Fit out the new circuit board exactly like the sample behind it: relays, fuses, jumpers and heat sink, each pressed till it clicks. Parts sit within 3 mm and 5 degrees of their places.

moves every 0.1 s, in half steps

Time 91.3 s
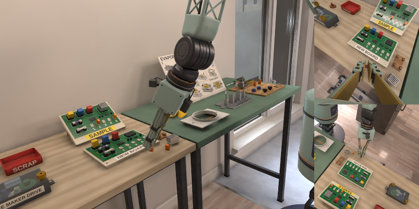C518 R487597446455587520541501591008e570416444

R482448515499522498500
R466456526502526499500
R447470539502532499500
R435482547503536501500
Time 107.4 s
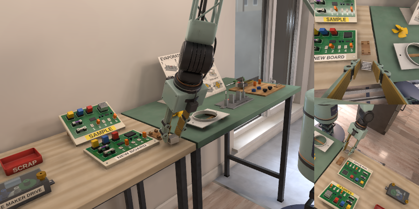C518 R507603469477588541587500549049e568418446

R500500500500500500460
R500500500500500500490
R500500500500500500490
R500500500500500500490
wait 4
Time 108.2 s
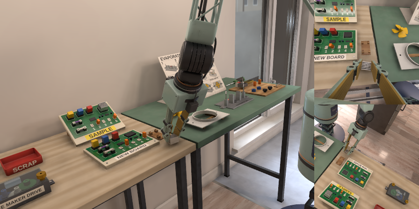C518 R507603468477588541587500549036e568418446

R500488500
R498472501
R492446503500496500500
R478432509500494500500
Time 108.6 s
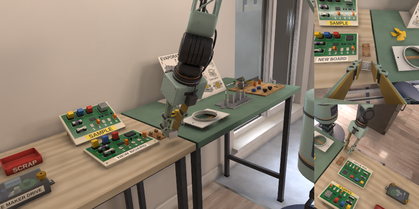C518 R506595469476588541586500551036e572414447

R452438520499492498500
R424456532499490498500
R408478539500488500500
R404490540501486504500
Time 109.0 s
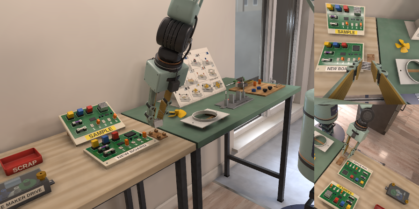C518 R491587475475589538582499557036e574411455

R402496541502486506500
R404500540502486506500
R408508539501488504500
R415516537501490504500
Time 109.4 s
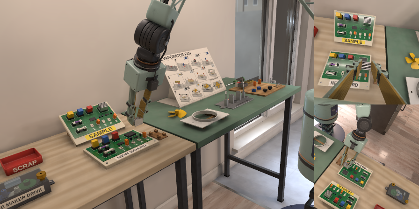C518 R471588483472589536577499564036e566417461

R441532524
R466542513502496506500
R487538504
R498526501
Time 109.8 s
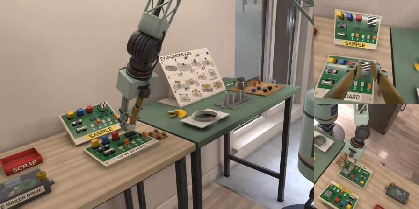C518 R465595486470588536576500565036e558424463

R501512497
hold
hold
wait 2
R500504500
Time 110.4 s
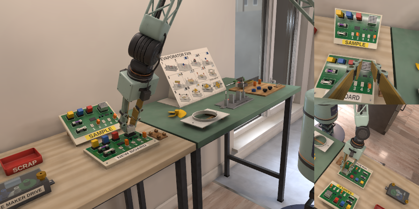C518 R465596486469588536576500565036e557424463

R500506500
R500510500
R500510500
hold
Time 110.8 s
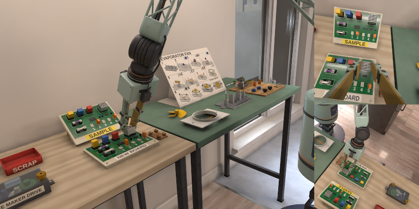C518 R465598486469588536576500565036e556426463

hold
hold
hold
R502510499
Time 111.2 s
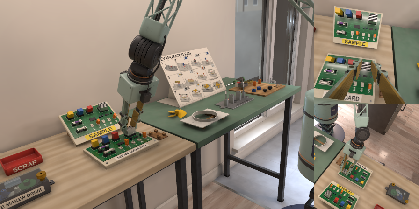C518 R465598486469588536576500565036e556426463

R502520499
R500530500
R500538500
R500538500
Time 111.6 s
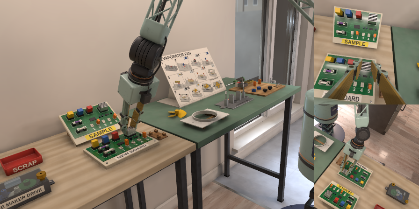C518 R465599486468588537576500565036e555426463

hold
R501538502
hold
R501536502
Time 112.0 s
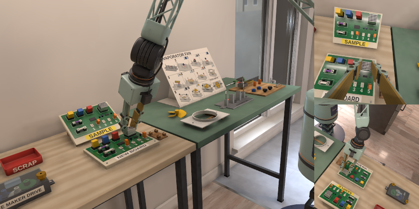C518 R465599486468587537576500565036e555427462

R500524500
R500512500
R500504500
R500498500
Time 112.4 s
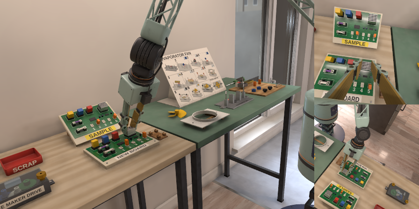C518 R465599486468587537576500565036e556426462

R500496500
hold
hold
R502498499500500500510
R502502499
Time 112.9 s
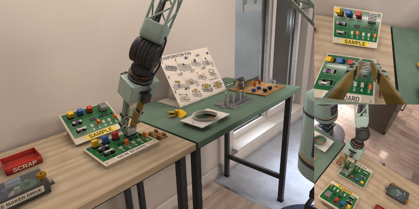C518 R465599486469588536576500565036e556426463

hold
R500502500
hold
hold
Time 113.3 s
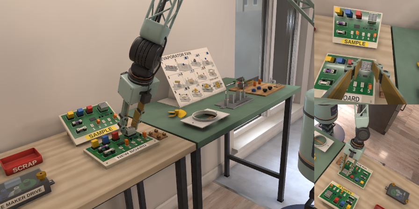C518 R465599486469588536576500565047e556426463

hold
hold
R500486500
R502468499
R508440499
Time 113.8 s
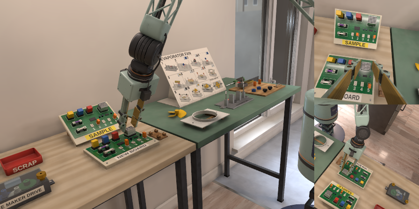C518 R465595486469588536576500565047e557424463

R517420501499500498540
R540412499499500498540
R561420499499500498540
R566436497500500500540
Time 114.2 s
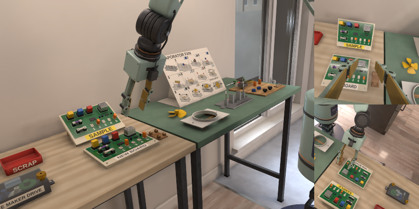C518 R474578486469588536575500566078e571412464

R559452499500500500539
R542472499
R527484499
R513494500
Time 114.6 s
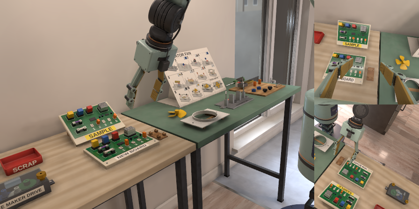C518 R482572485468588535575501566110e581405465

hold
hold
hold
hold
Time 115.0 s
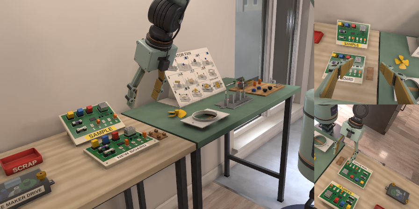C518 R482572485469588536575500566110e581404465

hold
hold
hold
hold
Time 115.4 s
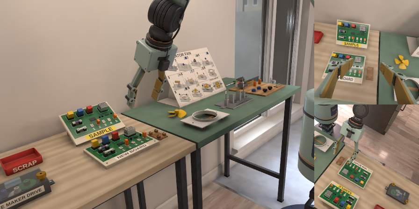C518 R482572485469588536575500566110e581404465

hold
hold
hold
hold
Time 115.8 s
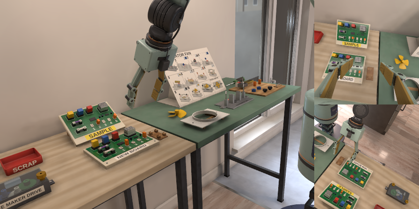C518 R482572485469588536575500566110e581404465

done
